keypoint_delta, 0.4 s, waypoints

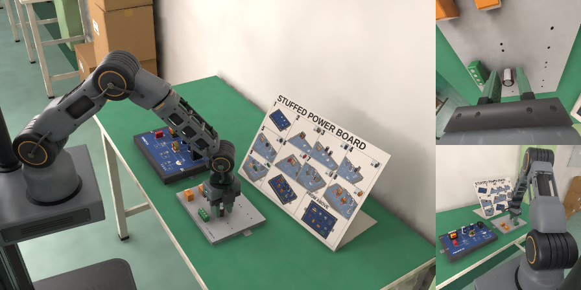R 22 864 900, 1 100 0, 86 0 50, 31. Base. Camera 1703, 1 58 82, 100 -1 0

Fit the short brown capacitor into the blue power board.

R500505499500501502500500502 B500500500
